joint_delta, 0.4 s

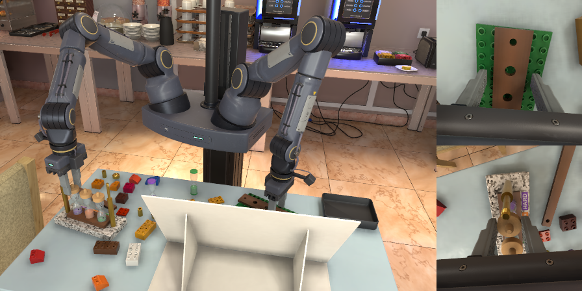R joints -1 61 13 70 -37 58 -68, 591 -123 125, 0 0 -100, -99 -12 0, 32. L joints 49 38 3 124 -76 16 -71, 271 402 29, 0 0 -100, 99 -13 0, 60. Torso joints 525. Base. Camera 1158 632 742, -78 -39 -48, -46 89 3

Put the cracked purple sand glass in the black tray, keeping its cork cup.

R483438517489524574486468 L649453710495770603256486 B500500500
